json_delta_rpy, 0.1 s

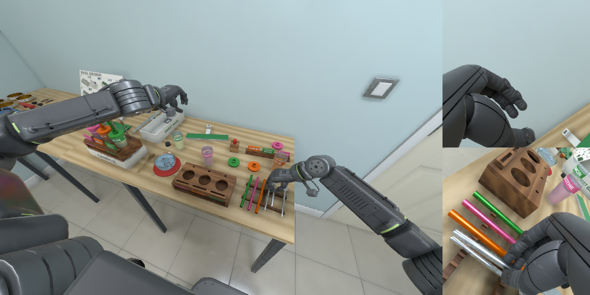R 504 -70 69, -2 -1 -100, 8 100 -1, 4, tips 12 30 104, 19 47 105, 5 48 105, -8 34 48, -18 34 44. L 548 320 347, 52 -1 -86, -86 -1 -52, 20, tips 12 -23 105, 20 -56 105, 5 -56 105, -8 -34 56, -18 -33 50. Base. Head 19 43. Camera 132 28 601, 69 24 -68, 33 -95 0

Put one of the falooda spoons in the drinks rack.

{"right": {"position": {"x": 2.6, "y": 16.4, "z": 17.3}, "rotation": {"roll": -0.6, "pitch": -3.0, "yaw": -1.0}, "grip": 0.00}, "left": {"grip": 0.26}}
